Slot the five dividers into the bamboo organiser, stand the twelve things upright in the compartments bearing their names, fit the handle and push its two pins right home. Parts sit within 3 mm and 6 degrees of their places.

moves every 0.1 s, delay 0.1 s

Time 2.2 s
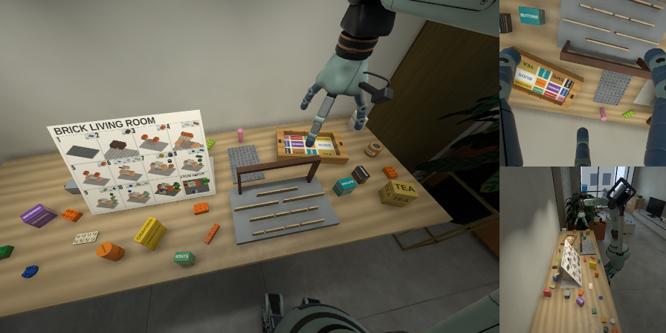C552 R546570334500600500401500510142t500418647i571541647m429541647e554511247 E506551

hold
E510499
E535498
E568495
E597493
E613492
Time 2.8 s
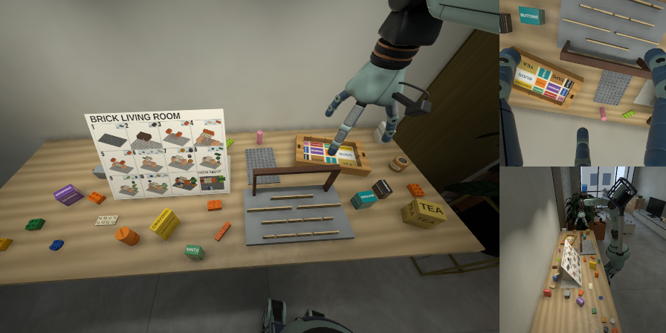C551 R565570324500600500404500528142t500418647i571541647m429541647e556512238 E516551

E611492
E593494
E559496
hold
hold
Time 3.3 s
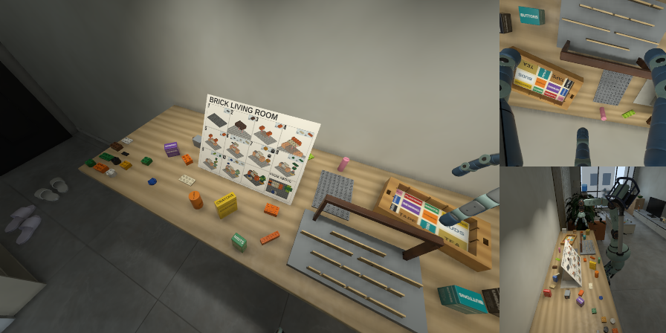C549 R603571282500600500429500570142t500418647i571541647m429541647e555513210 E545549

hold
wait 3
E499500
E487500
E464500
E433500
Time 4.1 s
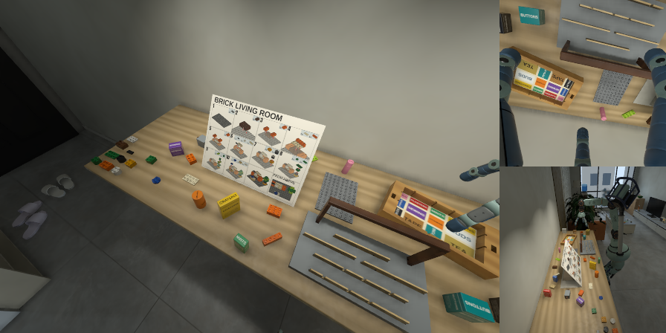C549 R603571283500600500428500570142t500418647i571541647m429541647e555513210 E544549

E401500
E374500
E355500
E346500
E347500
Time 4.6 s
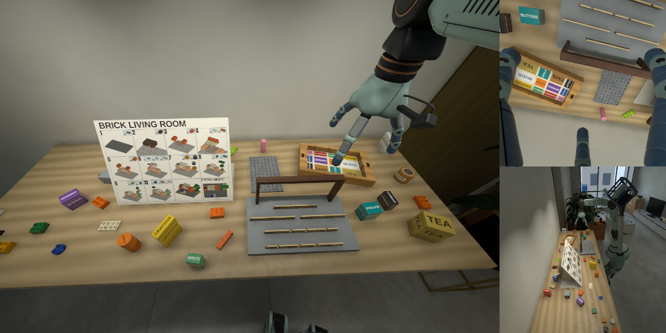C549 R553571331500600500401500517142t500418647i571541647m429541647e555513243 E510549

E357500
E376500
E404500
E438500
hold
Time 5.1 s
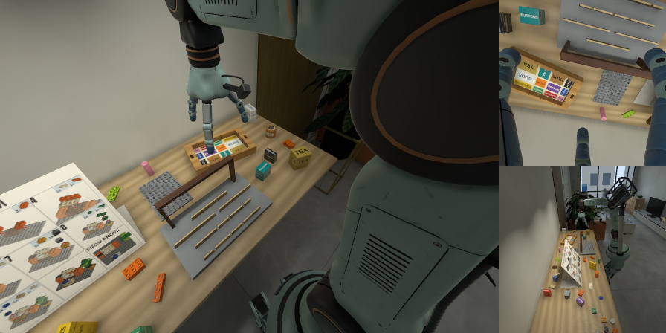C549 R475571340500600500413500450142t500418647i571541647m429541647e532513274 E470549

hold
hold
hold
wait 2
R501500498500501500500t500501500i499500500m501500500
R504502489500507500500t500512500i490494500m510494500
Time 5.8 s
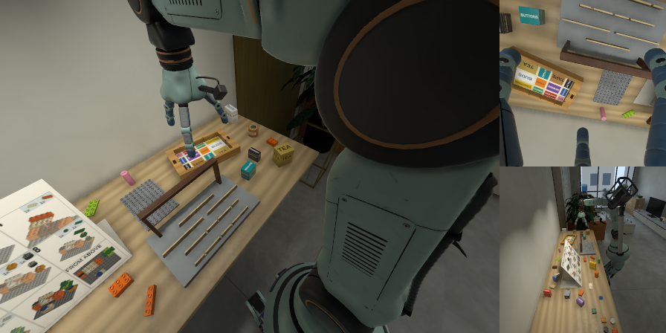C549 R467571338500600500417500444142t500418647i571541647m429541647e528513276 E466549

R508504478500514500500
R513509468500522500500t500510499i491495499m509495499
R515515462500528500500t500507499i491495499m509495499
R515521461500531500500t500506500i490495500m510495500
R514527464499532500500t500505500i490494500m510494500
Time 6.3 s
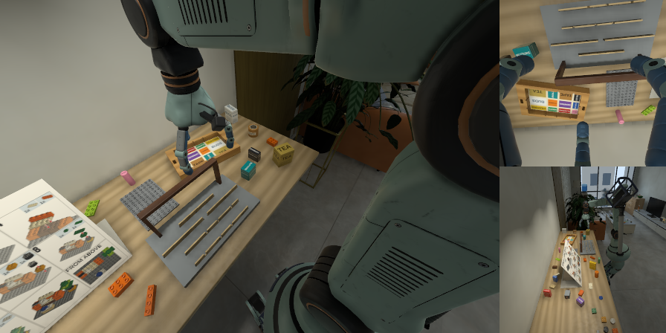C549 R473577323500600501402500478115t500434646i556533646m444533646e537510267 E466549

R512535468499532500500t500506500i489494500m511494500
R510539472499531500500t500507500i490494500m510494500
R509543476499531500500t500508500i490494500m510494500
R508545479500530500500t500509500i490494500m510494500
R507547482500528500500t500509500i490494500m510494500
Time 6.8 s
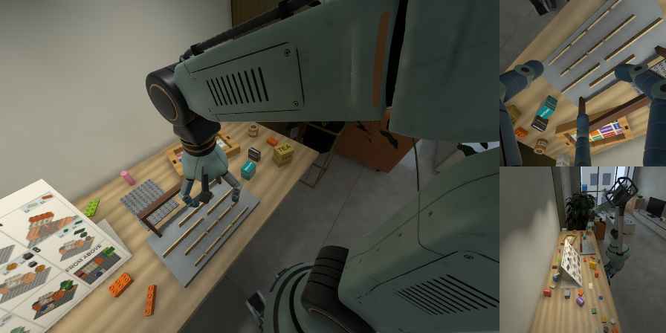C549 R479598306500600500407500538085t500444647i541524647m459524647e547509260 E466549

R506548485500524501500t500509500i490494500m510494500
R504549489500514501500t500511500i490494500m510494500
R503545493t500512500i489494500m510494500
R502537496t500512500i489494500m511494500
R501524498t500512500i495497500m506497500
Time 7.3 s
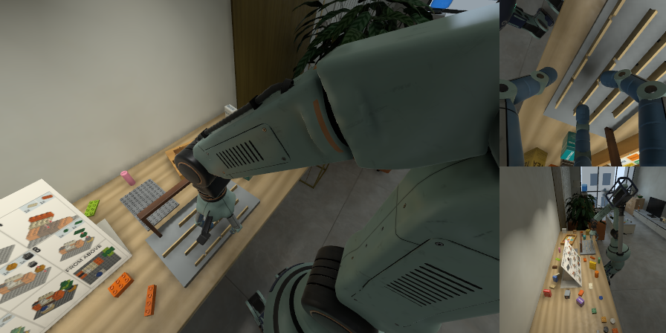C549 R481624300500600501422500562051t500461647i526515647m474515647e543509263 E466549

R501512499500500500500t500512500i495497500m505497500
R500503500t500512500m503498500
Rt500504498i491495497m509495497
Rt500504500i499499500m501499500
R500500500t500506498i492495497m508496497
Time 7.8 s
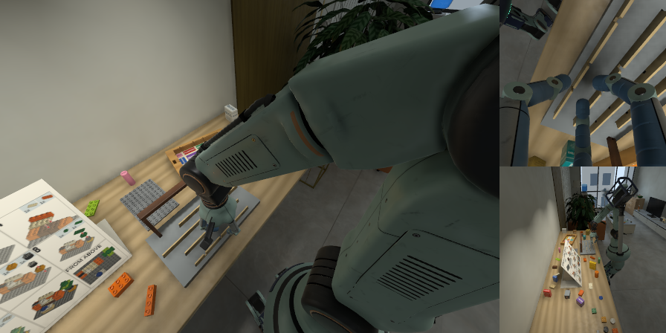C549 R481628300500600501422500562026t500476646i517510646m483510646e539510266 E466549

Rt500514495i486492492m514492492
Rt500501500i499500500m501500500
Rt500496502i508504503m492504503
R500501500t500493504i511506505m489506505
R498509500
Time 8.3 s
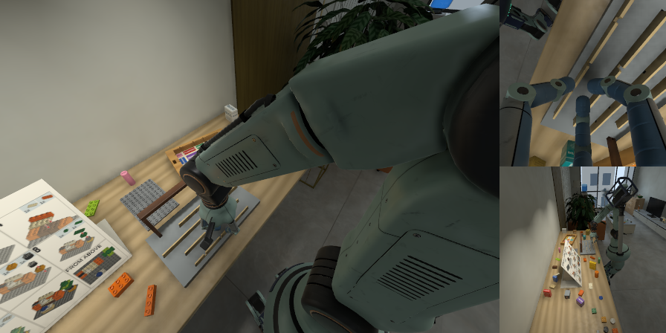C549 R481628300500600501422499562021t500480645i515509645m485509645e539510266 E466549

R497516499499501500500
R497519499
R499518500
R500516500
R500513500
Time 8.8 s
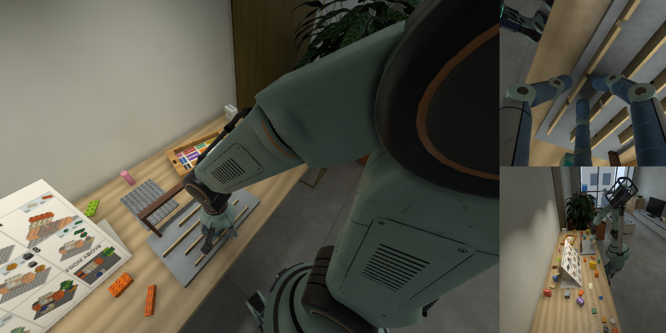C549 R480637299500600500422500563028t500478647i519511646m481511646e533511270 E466549

R500507500
hold
hold
Rt500506499i496498500m504498500
hold
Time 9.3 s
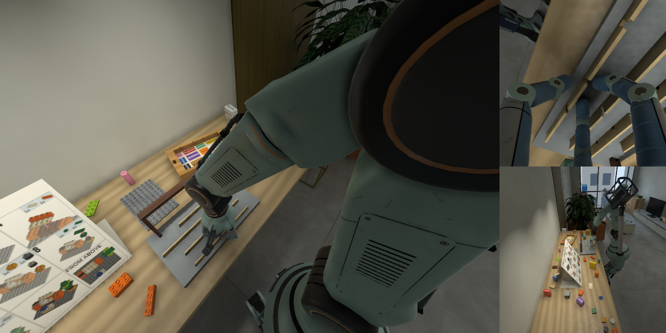C549 R480640299500600500422500563028t500478647i519511646m481511646e530511272 E466549

Rt500505500i496498500m504498500
Rt500504500i496498500m504498500
R500501500t500504500i496498500m504498500
Rt500505500i496498500m504497500
Rt500504500i496497500m504497500
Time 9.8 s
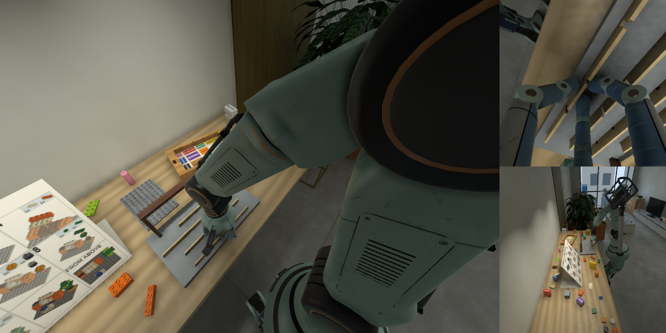C549 R480640299500600500422500563013t500487646i513507647m487508647e530511272 E466549

Rt500504500i496497500m504497500
Rt500499500i496497500m501500500
Rt500499500i495497500
Ri495497499
Rt500507497i494496496m506496496
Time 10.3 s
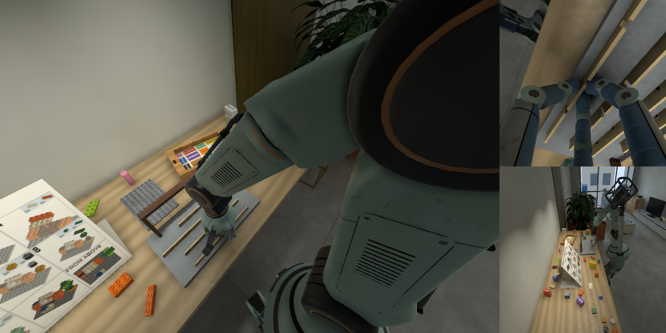C549 R480640299500600500422500563007t500487647i508505648m490506647e530511272 E466549

Rt500516492i485490489m517489489
Rt500523486i478485481m525485481
Rt500523486i475484478m525485480
hold
Rt500522486
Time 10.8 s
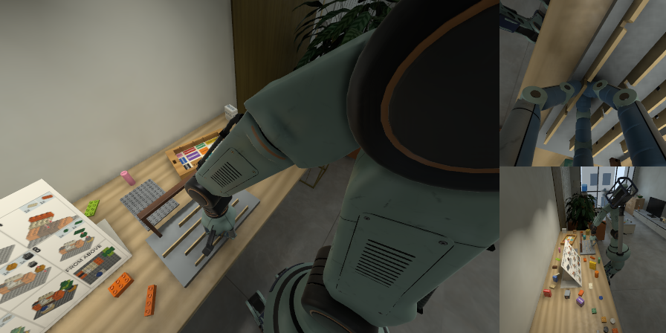C549 R480640299500600500422500563000t500490646i505504645m495504644e530511272 E466549

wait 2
R500495500
R500489500
R500485500
R500481503
R501474511500501500500
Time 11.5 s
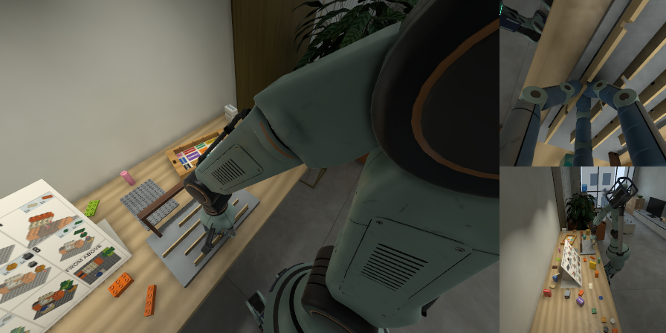C549 R480636299500600500422500563000t500490646i505504645m495504644e533511270 E466549

R502467520500503500500
R501463529500503500500
R499462535500503499500
R496463539500504499500
R494465541500504499500
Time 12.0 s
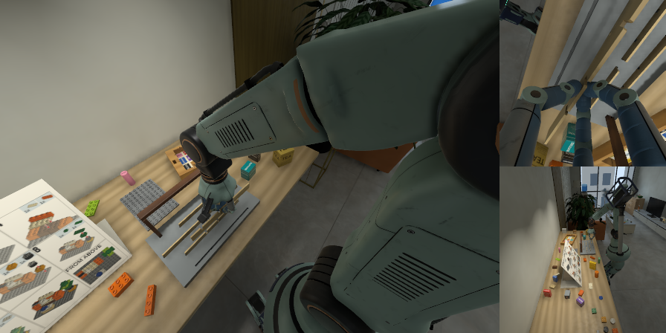C549 R481618312499600500425500566000t500490646i505504645m495504644e539510266 E466549

R491470543500504499500
R488474545500504499500
R485478548500504499500
R482483550500503499500
R480488550500503499500
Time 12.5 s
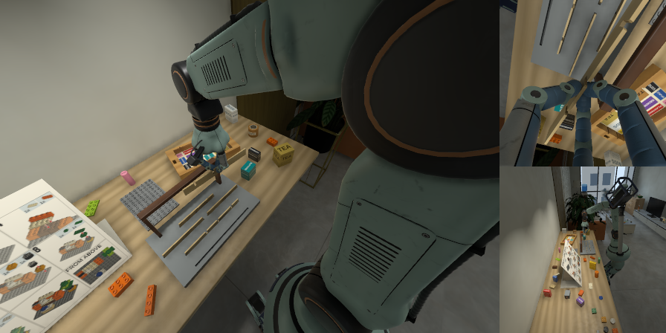C549 R475601336500600498430501572000t500490646i505504645m495504644e530512275 E466549

R478492549500504499500
R476495550500504499500
R475499549501503500500
R474501548501503500500
R474502548500503500500
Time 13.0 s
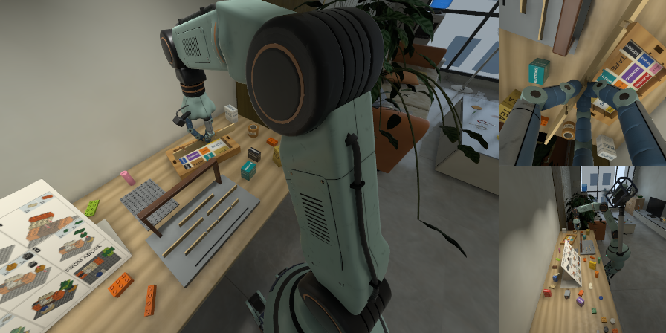C549 R463596363502600497435503576000t500490646i505504645m495504644e515523296 E466549

R474508548500504500500
R475517546501504500500
R481530536501503500500
R486539525
R492536513
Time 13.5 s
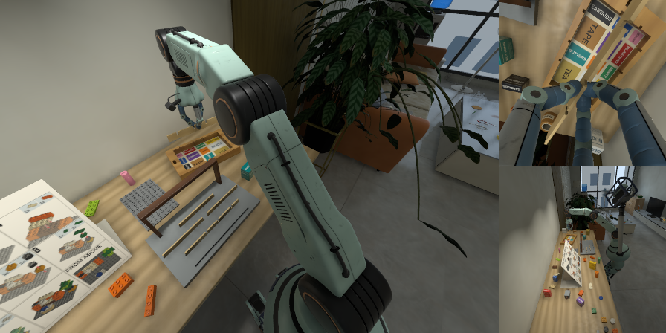C549 R451603387503600497440504580000t500490646i505504645m495504644e500548319 E466549

R496528505
R499515501
hold
hold
hold
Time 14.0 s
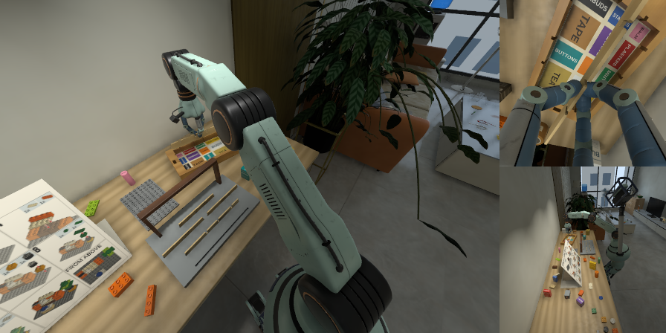C549 R449615391502600497440504580000t500490646i505504645m495504644e498553322 E466549

R501505500
R502512500500500501500
R502520500
R501525500
R500523500
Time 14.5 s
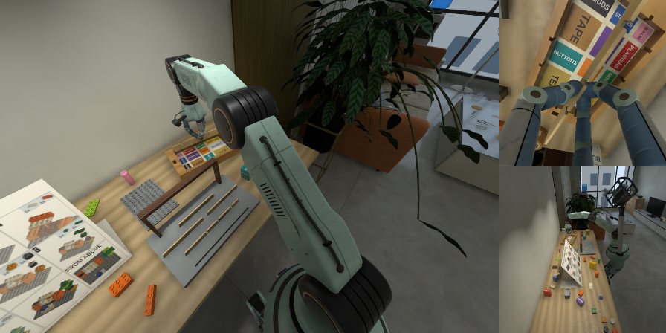C549 R449620391501600497440503580000t500490646i505504645m495504644e499552322 E466549

R500517500
R500510500
hold
hold
hold
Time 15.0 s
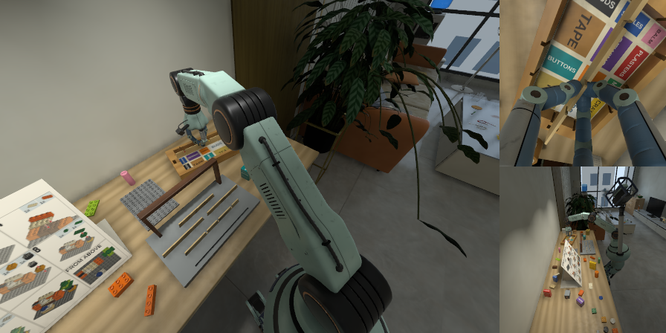C549 R449628391501600497440503580000t500490646i505504645m495504644e499553322 E466549

R500506500
R500511500499501501500
R500510499
R500506500
R500503500
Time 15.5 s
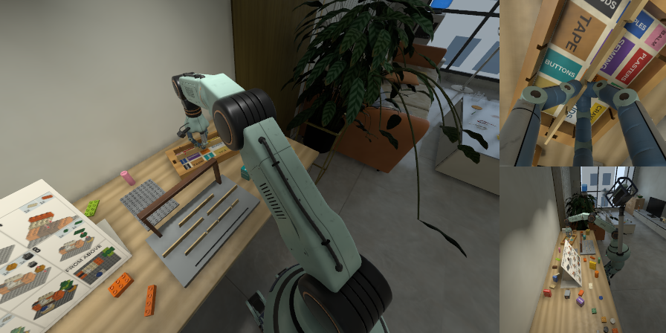C549 R449632390501600496441503580000t500490646i505504645m495504644e499554323 E466549

R500503501
R501502501
R501502501
R501502500501500499500
R500504500
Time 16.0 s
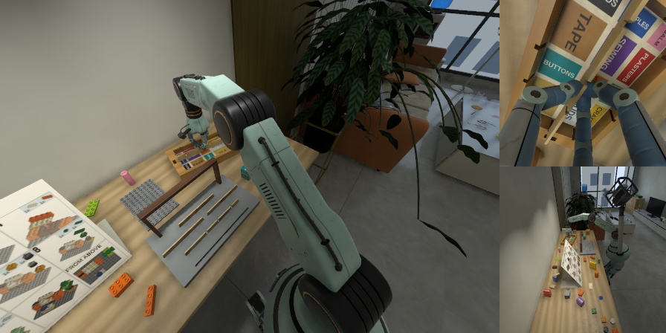C549 R449633391501600496441503580000t500490646i505504645m495504644e498555323 E466549

R499503500501500499500
R500501500
hold
hold
R500505500
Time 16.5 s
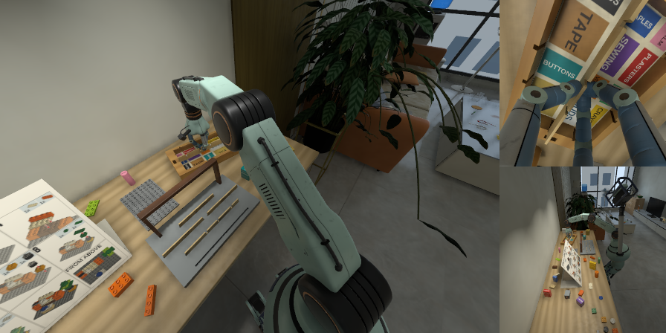C549 R449634391502600498441503581000t500490646i505504645m495504644e498554323 E466549

R500509499
R500510500
R500509500
R500508500
R500506500
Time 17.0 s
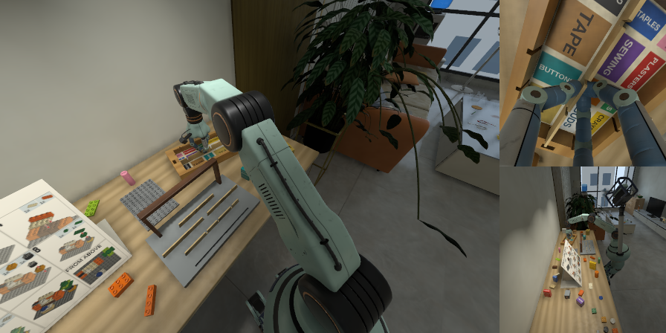C549 R449638391502600498441503581000t500490646i505504645m495504644e498555323 E466549

hold
hold
Rt500517490i481488485m518488486
Rt500506497i493496496m507496496
Rt500499500i501500500m499500500
Rt500497500i503501500m497501500
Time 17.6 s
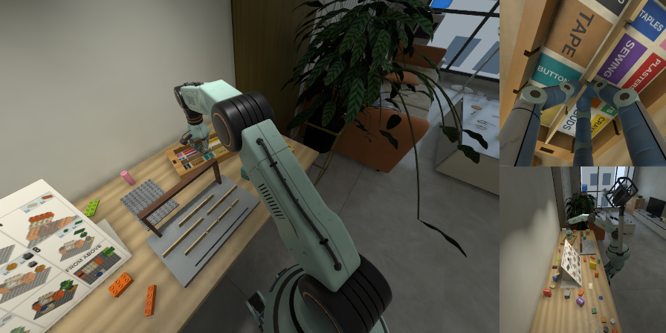C549 R449639391502600498441503581001t500489646i506505646m494505645e498556324 E466549

Rt500495500i504502500m496502500
Rt500492500i508504500m493503501
Ri509504500m493503501
Rt500497500m494503501
Ri504501501
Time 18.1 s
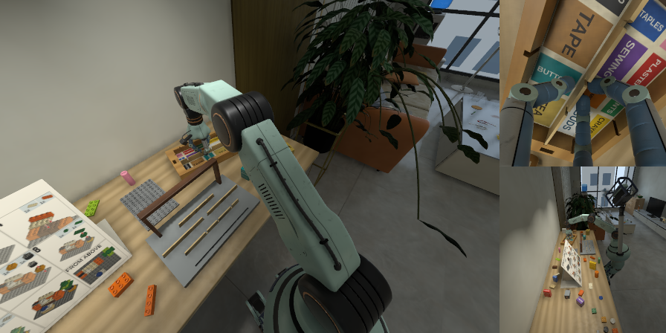C549 R449640391502600498441503581019t500480646i514509646m487508646e498556324 E466549

R500499500m498501501
R500498500
R500497500
R500497500
R500497500
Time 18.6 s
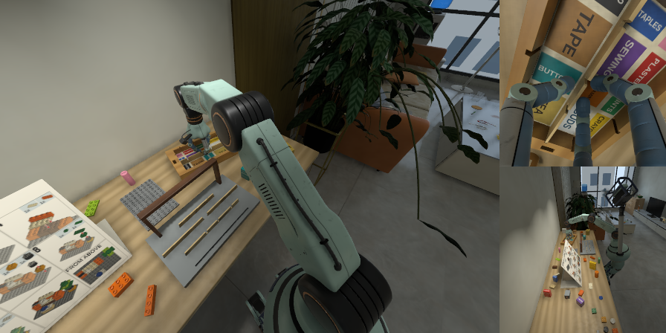C549 R449639391502600498441503581023t500481646i517509647m484510647e498556323 E466549

R500497500
R500496500
R500494500
R500489500
R501481498
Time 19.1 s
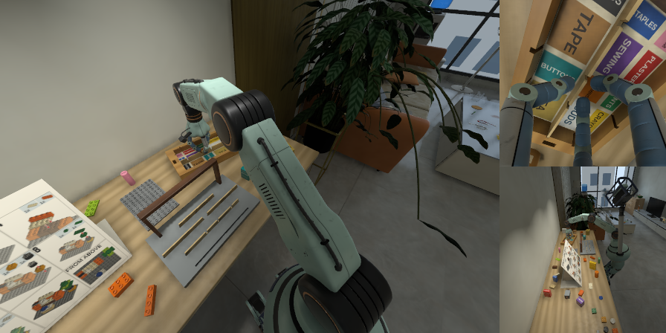C549 R449636391502600498441503581023t500481646i517509647m484510647e498555323 E466549

R506472491
R511468484
R514474481
R512485484
R507493491
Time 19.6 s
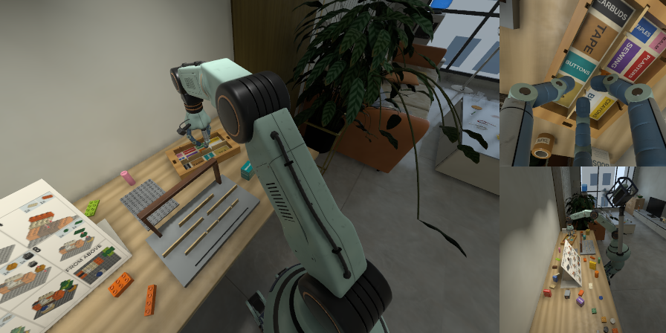C549 R454622384502600498441502581023t500481646i517509647m484510647e502544317 E466549

R502498497500500499500
hold
hold
B500499501
B504495510
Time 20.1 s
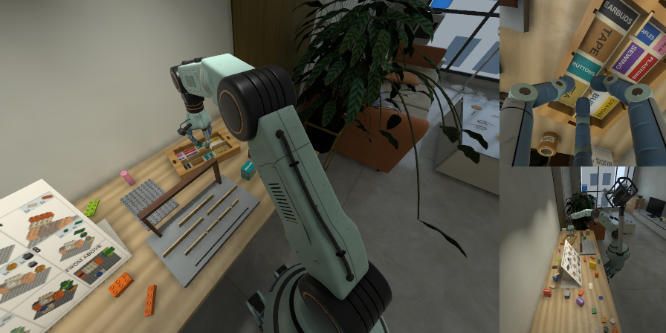C549 R455621382502600498441503581023t500481646i517509647m484510647e504541314 E466549

B510488525
B517481542
B522475555
B525472562
B525472560
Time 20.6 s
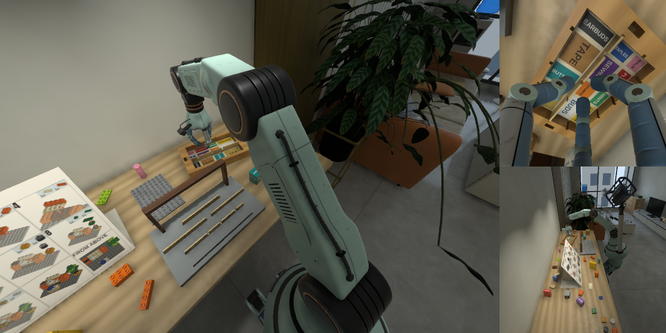C549 R455621382502600498441503581023t500481646i517509647m484510647e504541313 E466549

B522475554
B517481542
B510489526
hold
hold
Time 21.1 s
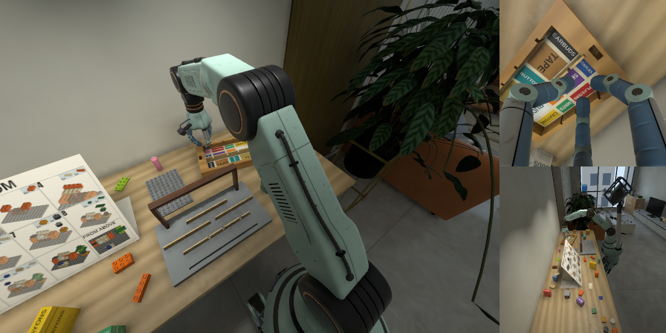C549 R455622382502600498441503581023t500481646i517509647m484510647e504541314 E466549

hold
hold
hold
hold
hold
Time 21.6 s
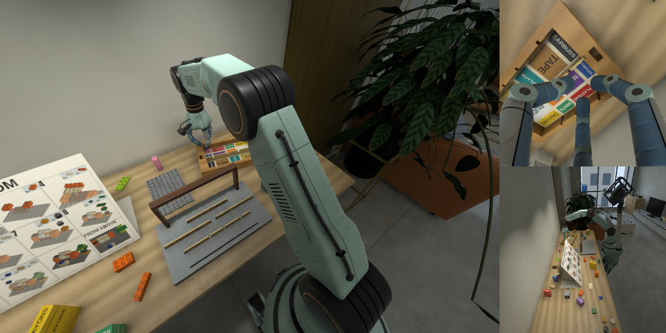C549 R455621382502600498441503581023t500481646i517509647m484510647e504541314 E466549

R502496493500493500500t500497500i502502500m497501500
R504492486500484500500
R505487479500477500500
R506485474500471500500
R508483472500468500500
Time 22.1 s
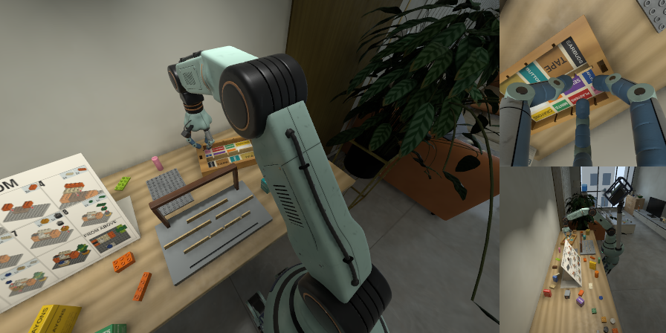C549 R457617375503600499421503562028t500478646i519511647m481511647e506536310 E466549

R508483472500468500500
R507484471499468500500
R508486471499468500500
R508487471499468500500
R508488471499468500500
